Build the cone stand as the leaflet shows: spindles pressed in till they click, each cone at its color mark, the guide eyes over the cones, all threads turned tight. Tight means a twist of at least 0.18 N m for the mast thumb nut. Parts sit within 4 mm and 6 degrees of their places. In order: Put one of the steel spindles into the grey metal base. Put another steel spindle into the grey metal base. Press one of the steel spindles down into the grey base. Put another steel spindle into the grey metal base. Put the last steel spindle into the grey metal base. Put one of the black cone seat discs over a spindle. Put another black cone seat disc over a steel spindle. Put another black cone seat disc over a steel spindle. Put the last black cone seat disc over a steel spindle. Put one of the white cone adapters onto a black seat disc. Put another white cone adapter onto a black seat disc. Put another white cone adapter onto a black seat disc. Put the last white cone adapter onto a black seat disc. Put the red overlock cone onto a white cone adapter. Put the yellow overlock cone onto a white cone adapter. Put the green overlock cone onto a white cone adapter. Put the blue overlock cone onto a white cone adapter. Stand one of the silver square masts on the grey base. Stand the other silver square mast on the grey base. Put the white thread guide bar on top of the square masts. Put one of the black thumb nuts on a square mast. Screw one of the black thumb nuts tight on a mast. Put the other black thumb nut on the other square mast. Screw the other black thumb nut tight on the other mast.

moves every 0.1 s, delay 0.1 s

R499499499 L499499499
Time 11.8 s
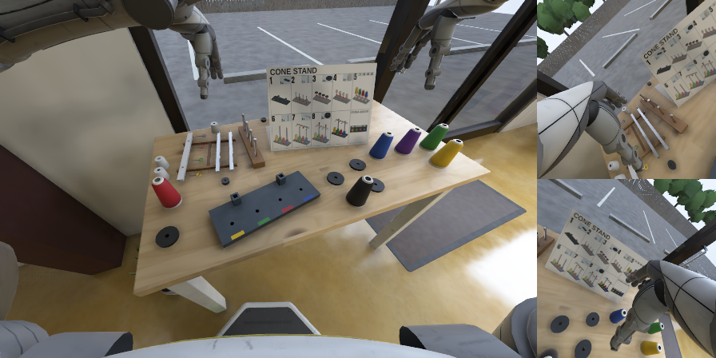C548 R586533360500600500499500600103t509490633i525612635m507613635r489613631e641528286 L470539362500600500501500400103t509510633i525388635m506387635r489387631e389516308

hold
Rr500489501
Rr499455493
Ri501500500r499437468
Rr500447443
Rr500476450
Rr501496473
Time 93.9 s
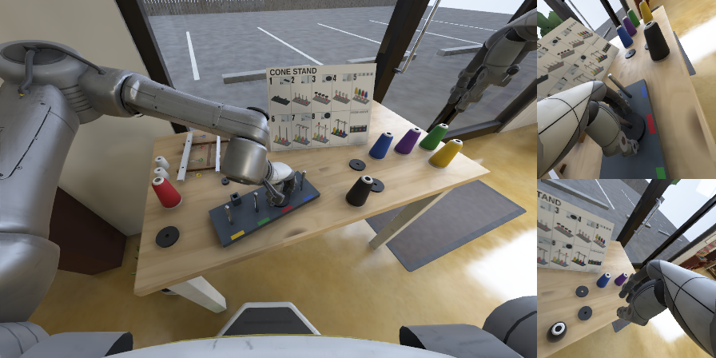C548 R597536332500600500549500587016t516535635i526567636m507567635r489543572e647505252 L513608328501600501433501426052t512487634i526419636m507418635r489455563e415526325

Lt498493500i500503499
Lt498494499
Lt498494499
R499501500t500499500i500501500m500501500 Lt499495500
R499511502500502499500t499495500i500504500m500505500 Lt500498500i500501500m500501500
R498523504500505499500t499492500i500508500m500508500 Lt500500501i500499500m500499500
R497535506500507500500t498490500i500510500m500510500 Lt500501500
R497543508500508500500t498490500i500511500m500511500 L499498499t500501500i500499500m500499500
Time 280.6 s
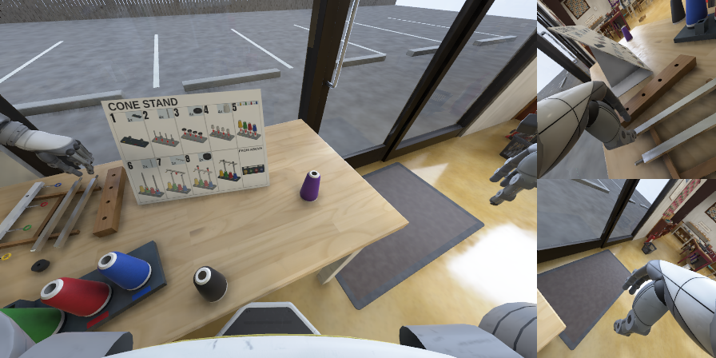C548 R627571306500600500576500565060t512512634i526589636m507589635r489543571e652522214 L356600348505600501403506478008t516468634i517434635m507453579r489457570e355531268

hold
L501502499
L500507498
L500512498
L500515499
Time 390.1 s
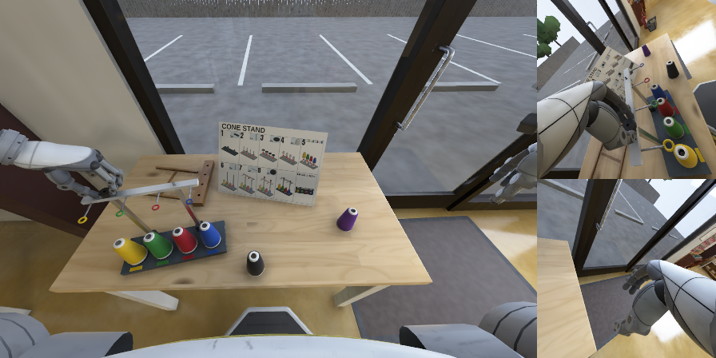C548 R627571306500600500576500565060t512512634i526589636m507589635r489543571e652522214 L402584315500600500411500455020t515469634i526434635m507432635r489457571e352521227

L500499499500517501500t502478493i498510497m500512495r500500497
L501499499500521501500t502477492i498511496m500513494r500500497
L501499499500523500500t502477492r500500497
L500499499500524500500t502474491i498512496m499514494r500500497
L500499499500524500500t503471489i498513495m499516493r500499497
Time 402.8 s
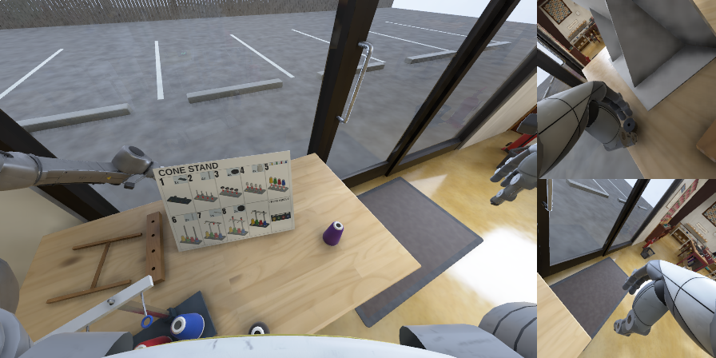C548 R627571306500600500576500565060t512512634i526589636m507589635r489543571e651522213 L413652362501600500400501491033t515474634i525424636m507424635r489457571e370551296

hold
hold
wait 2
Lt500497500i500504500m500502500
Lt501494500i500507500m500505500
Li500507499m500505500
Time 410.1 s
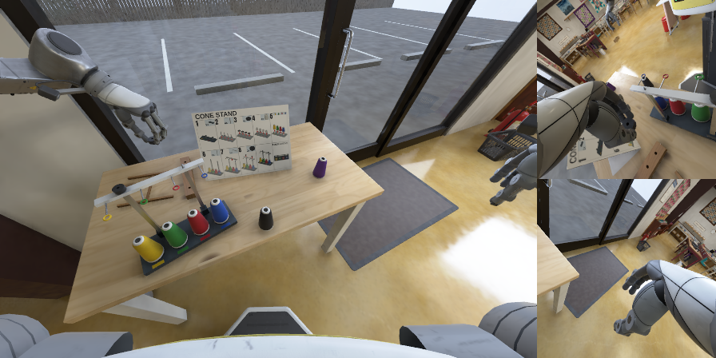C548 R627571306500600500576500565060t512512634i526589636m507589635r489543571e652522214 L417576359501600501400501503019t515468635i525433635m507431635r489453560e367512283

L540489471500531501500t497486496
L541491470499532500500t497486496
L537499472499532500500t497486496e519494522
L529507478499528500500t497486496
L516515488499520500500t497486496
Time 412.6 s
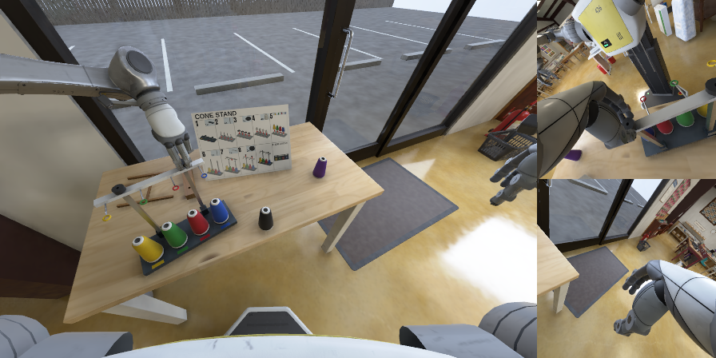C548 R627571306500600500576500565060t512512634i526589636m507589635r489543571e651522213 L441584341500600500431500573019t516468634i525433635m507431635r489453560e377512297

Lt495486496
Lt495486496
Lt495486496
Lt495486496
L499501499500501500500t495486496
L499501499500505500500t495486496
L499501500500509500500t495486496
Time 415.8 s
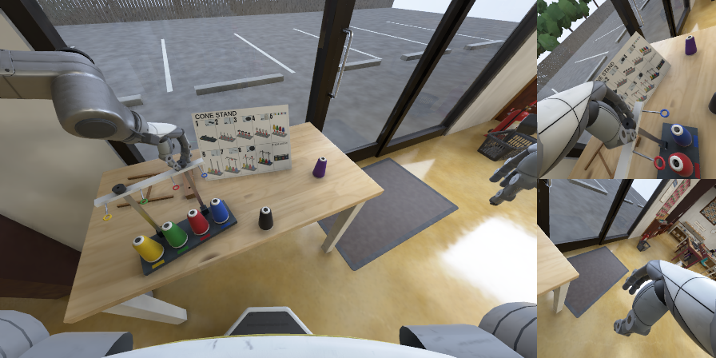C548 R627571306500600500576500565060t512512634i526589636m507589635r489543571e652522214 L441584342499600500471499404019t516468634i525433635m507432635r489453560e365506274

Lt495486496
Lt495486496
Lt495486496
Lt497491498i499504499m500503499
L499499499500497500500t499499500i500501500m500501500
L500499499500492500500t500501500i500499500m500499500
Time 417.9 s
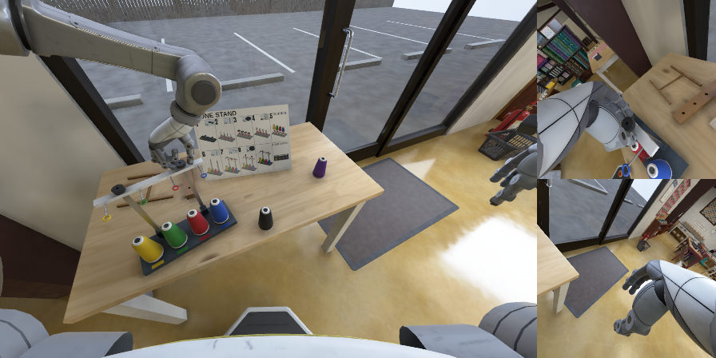C548 R627572306500600500576500565060t512512634i526589636m507589635r489543571e651522213 L441584341500600501594500535030t515473634i526427635m507427635r489456571e400500309

L498501499500449499500e494513503
L498500499500449499500
L499499498500449499500
L499499499500448499500
L499500499500448499500
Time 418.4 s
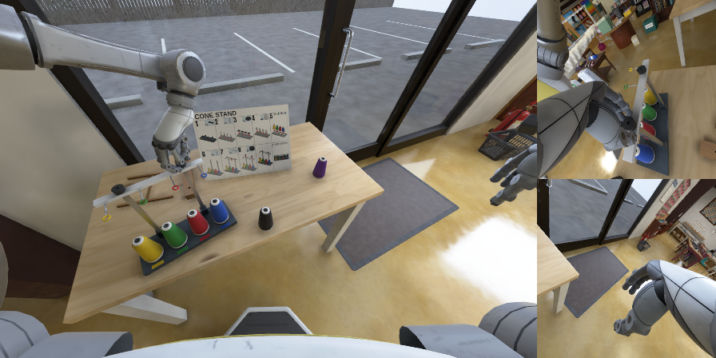C548 R627571306500600500576500565060t512512634i526589636m507589635r489543571e651522213 L441584341499600501525500597030t515473634i526427635m507427635r489456571e396506309

L498500499500449498500
L498499499500449498500
L498499499500449498500
L499499499500448498500e469500467
L499499499501448499500
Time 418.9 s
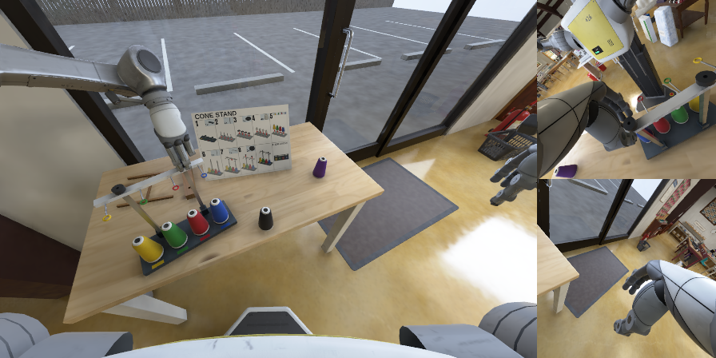C548 R627571306500600500576500565060t512512634i526589636m507589635r489543571e651522213 L441584341499600500442499582030t515473634i526427635m507427635r489456571e380510298

L499499499501448499500
L499498499501448498500
L499498499501453498500
L499498499501464499500
L500499499501477499500
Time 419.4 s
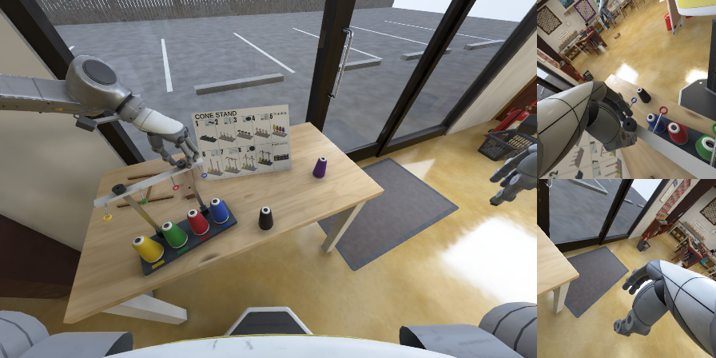C548 R627571306500600500576500565060t512512634i526589636m507589635r489543571e651522214 L441584341499600499400499491030t515473634i526427635m507427635r489456571e367507279

L500499500501489499500
hold
L499499499
Lt500499500
hold
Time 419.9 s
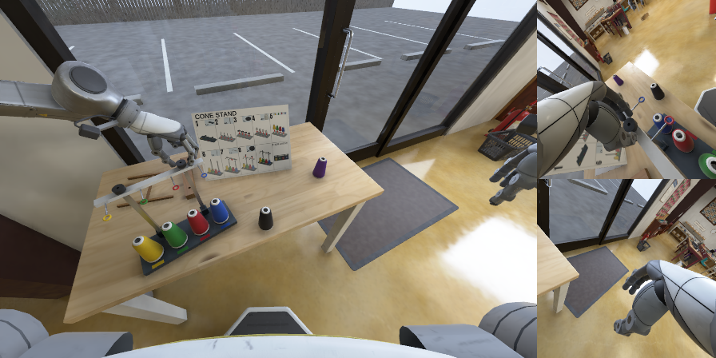C548 R627572306500600499576500565060t512512634i526589636m507589635r489543571e651522214 L441584342500600499405500470030t515473634i526427635m507427635r489456571e365506274

Li500501500m500501500
Lt501496500i500504500m500504500
Lt501495500i500505500m500505500
Li500505500m500505500
L500500499501501500500t500501500i500505500m500505500
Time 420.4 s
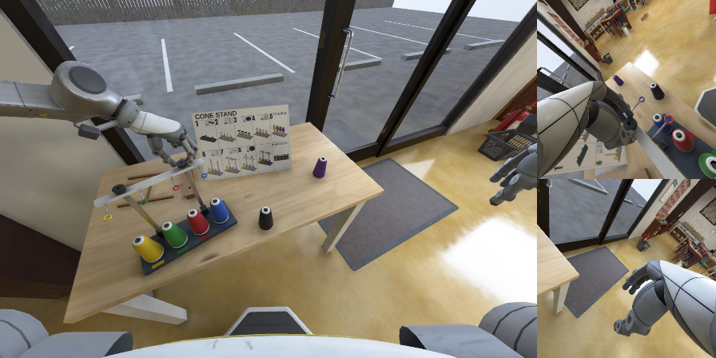C548 R627571306500600500576500565060t512512634i526589636m507589635r489543571e651522214 L441584341500600500405500470023t515470634i526430635m507431635r489456571e365506274

L500500499501502500500i500499500m500502500
L499500498500502500500t501493498i499502499m500501499
L499499498500504500500t502486497i499503499m500502499r500500497
L500499499500506500500t501487497i499505498
L500499499500510500500t501490498m500504499r500500497
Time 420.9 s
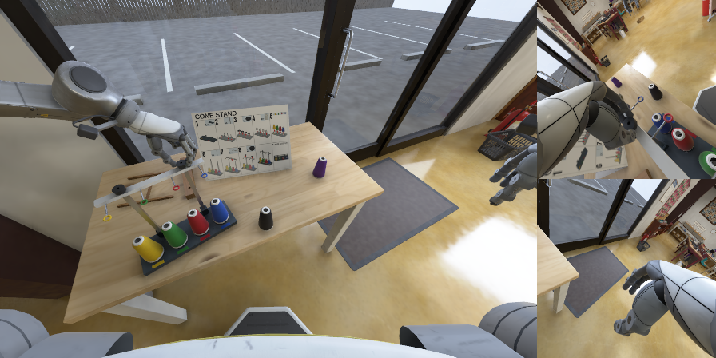C548 R627572306500600500576500565060t512512634i526589636m507589635r489543571e651522214 L441584341500600500403500474021t515469634i525431635m507432635r489456571e365506274

L500499499500515500500t500491498i499507498m500504498r500500497
L500499499500528501500t501490498r500500497
L500499499500542501500t500491498r500500497
L500500499500550500500t501489497r500499497
L500500499500552500500t501488496i499508498m500504498r500499497
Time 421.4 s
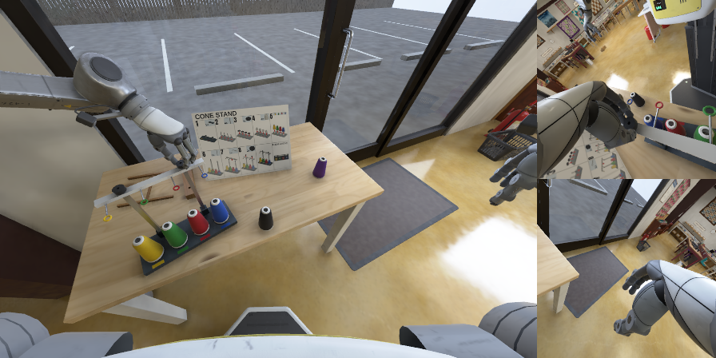C548 R627571306500600500576500565060t512512634i526589636m507589635r489543571e651522214 L441584341500600501404500527019t516468634i525431635m507433635r489456565e369509283

L500499499500553501500t501487496m500505498r500499497
L501499499500553502500t501487496e535500539
L501499499499552502500t500487496r500499498
L500499499499552502500t500487497
L500499499500553502500t500487496r500498499e533495525
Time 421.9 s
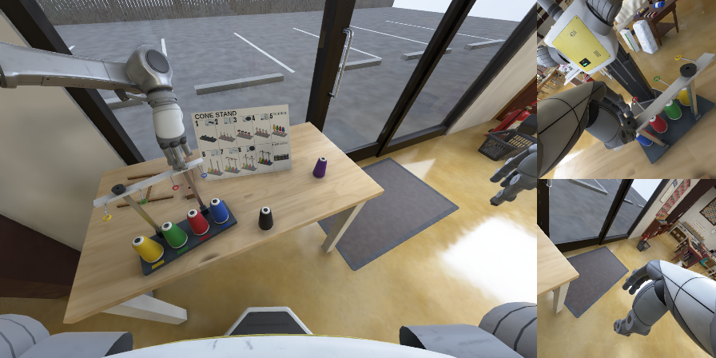C548 R627571306500600500576500565060t512512634i526589636m507589635r489543571e651522213 L441584341501600501470500595019t516467634i526431635m507433635r489455561e384511302

L499499499500553502500t500487496
L499499498500552502500t500487496
L500499499501552501500t500488496i499509497e523485508
L499499499501553501500t500488496e523475502
L499499499501553502500t500487497
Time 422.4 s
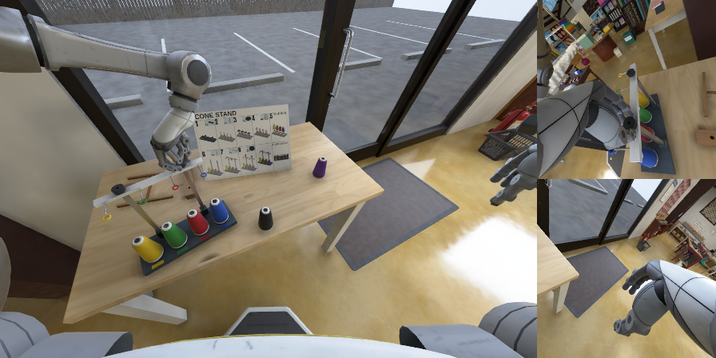C548 R627571306500600499576500565060t512512634i526589636m507589635r489543571e651522213 L441584341501600500563499578019t516468634i526432635m507433635r489453560e397507310

L499498499501553502500t500487497i499508498
L499498499500553501500t500487497e499484491
L499499499500552501500t500487497
L499499499501552500500t500487496
L499499499501553500500t500487496
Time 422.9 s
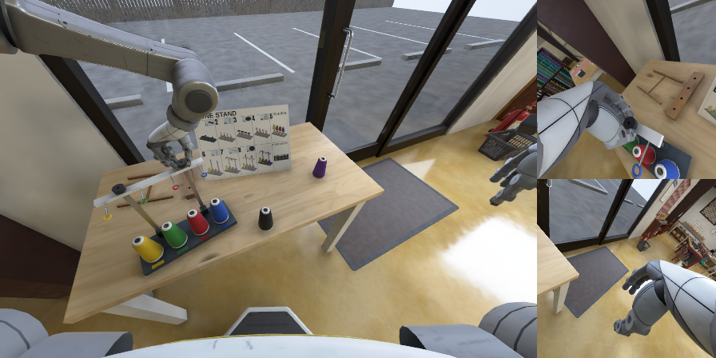C548 R626572306500600500576500565060t512512634i526589636m507589635r489543571e651522213 L441584341500600500600500500019t516467634i526431635m507433635r489453560e398498307

L499499499501553500500t500487496
L499498499501552500500t500487496
L499498499501552500500t500487496
L499499499501552500500t500487496
L499499499500552499500t500487497
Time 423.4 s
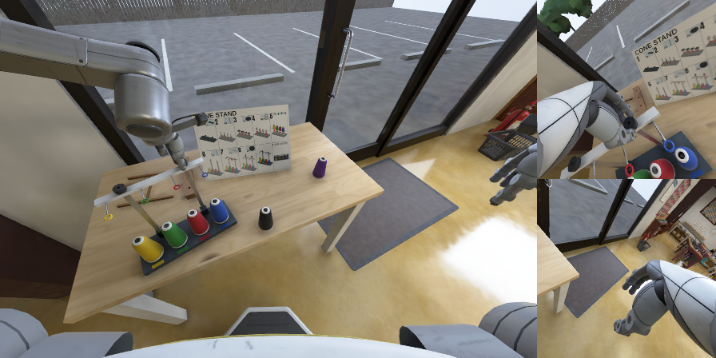C548 R627572306500600500576500565060t512512634i526589636m507589635r489543571e651522214 L441584341499600500555500416019t516467634i526431635m507433635r489453560e381498292

L499499499500551499500t500487497e464515456
L499499498500549498500t500487497
L499499499501541498500t500487496
L499499500501531498500t500487496
L499498500500519498500t500487496
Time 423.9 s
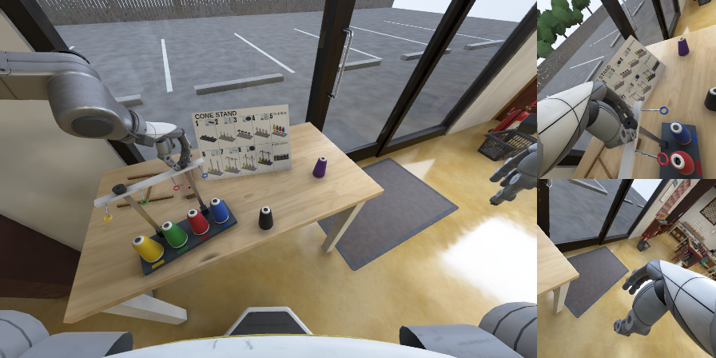C548 R627571306500600500576500565060t512512634i526589636m507589635r489543571e651522214 L441584341498600500468499405019t516468634i526432635m507433635r489453560e364506272

L500498500t500487496
Lt500489497i499507498m500503499
L501498499501500499500t500491498i499506499m500502500
Lt500491497i499506498
L500499499t500491498
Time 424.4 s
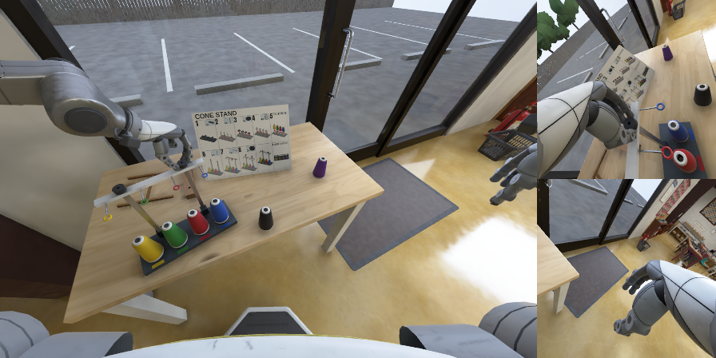C548 R627571306500600500576500565060t512512634i526589636m507589635r489543571e651522214 L441584341499600501452500412019t516468634i526432636m507433635r489453560e362508270

Lt500491498
L500499499500498500500t500496499i499503499m500501499
L500499499500495500500t500499500i500500501m500499500
L500499498500491500500t500501500i500499500
L500499498500487500500i500499500m500499500e506492506
L500500498499477500500i500499500m500499500
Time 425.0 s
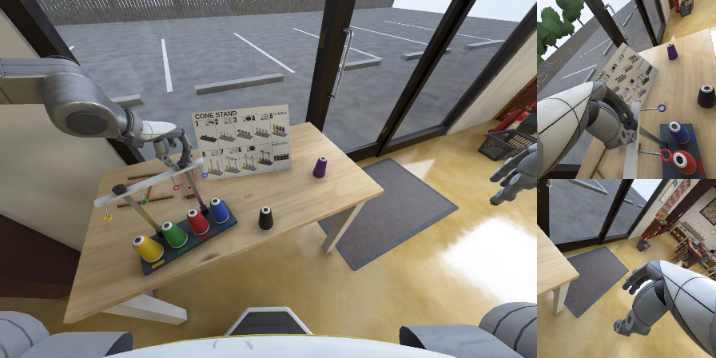C548 R627571306500600500576500565060t512512634i526589636m507589635r489543571e651522214 L441584341500600501459501409022t515470634i526431636m507432635r489453560e363507270

L500500499499463500500t500501500i500498500m500498500
L501500500500453500500t499503500i500496500m500496500
L501499500501449501500i500496500m500496500e537481544
L500499500501448501500t500502500m500496500r500501503
L500498499500447502500t500499500m500498500r500501505
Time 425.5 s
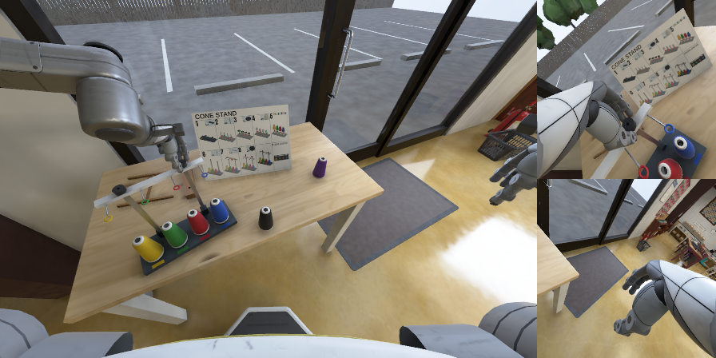C548 R627571306500600500576500565060t512512634i526589636m507589635r489543571e651522214 L441584341502600500518499402027t515472634i526428636m507429635r489453560e374500284

L500499499499447502500t500499500r500501506e546492544
L500500499499447501500r500501506
L499500498500447501500r500502505
L499500498499447501500r500502504e528508526
L499500498499447501500
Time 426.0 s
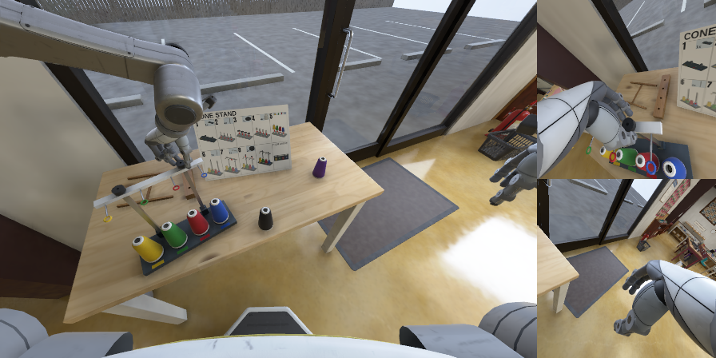C548 R627572306500600500576500565060t512512634i526589636m507589635r489543571e651522214 L441584341501600501596499470030t515472634i526426636m507426635r489455569e393498303

L499500499499447500500i500501500e520503515
L498501499499448500500r500500501
L499500499500448500500e504509508
L499500499500447499500
L498500499500447499500
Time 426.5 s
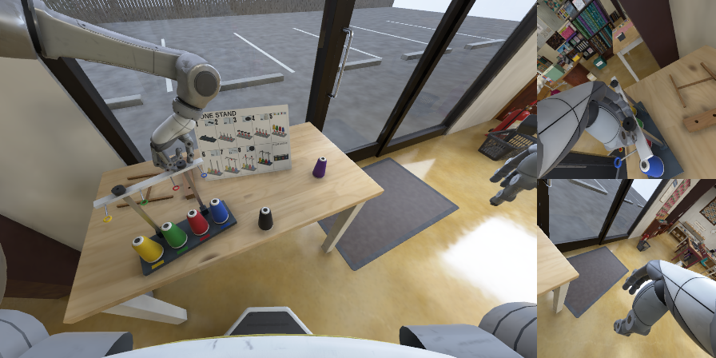C548 R626572306500600500576500565060t512512634i526589636m507589635r489543571e651522213 L441584341499600501577500564029t515472634i526427636m507426635r489456571e401501310

L498500499499447499500e484511495
L498500499500447499500
L499500499500447499500
L498500498500447498500
L498499498501448498500
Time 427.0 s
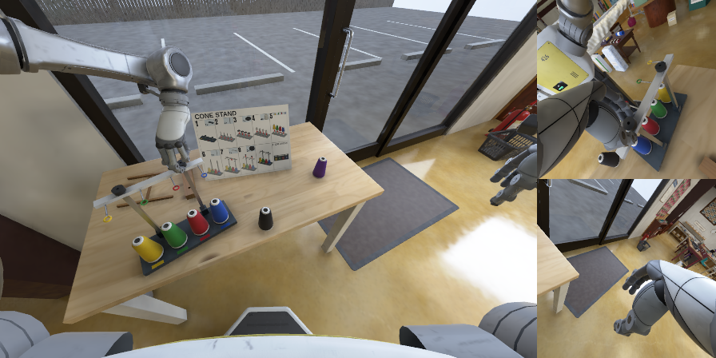C548 R627571306500600500576500565060t512512634i526589636m507589635r489543571e651522213 L441584341498600501488499599029t515472634i526427636m507426635r489456571e391507306

L498499498501447498500
L498500499500447498500
L498500499500447498500
L499499499501447498500
L499499498501447499500e476493459
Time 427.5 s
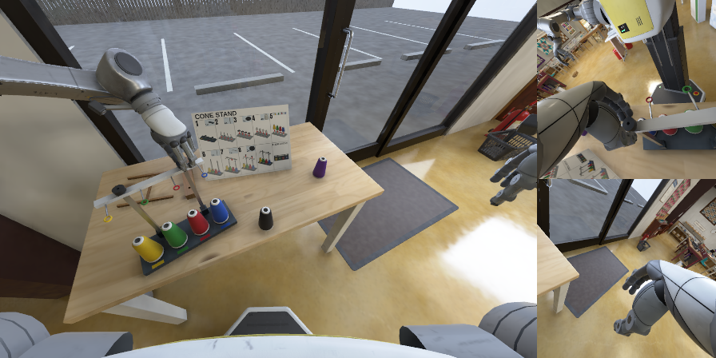C548 R627571306500600500576500565060t512512634i526589636m507589635r489543571e651522213 L441584341498600500411499545029t515472634i526427636m507426635r489456571e374508290

L499499498501453499500
L500498499501464498500e486500474
L500498499501478498500
L500500499501490499500
hold
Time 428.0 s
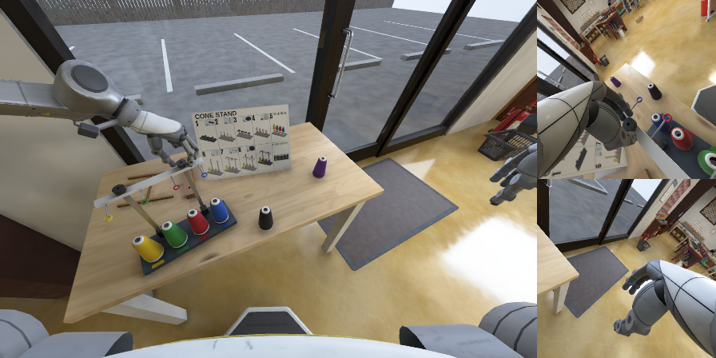C548 R627571306500600500576500565060t512512634i526589636m507589635r489543571e651522214 L441584341500600500404500472029t515472634i526427636m507426635r489456571e365506275

L499499499
hold
Lt501496500i500505500m500503500
Lt501494500i500506500m500505500
Li500507500m500505500
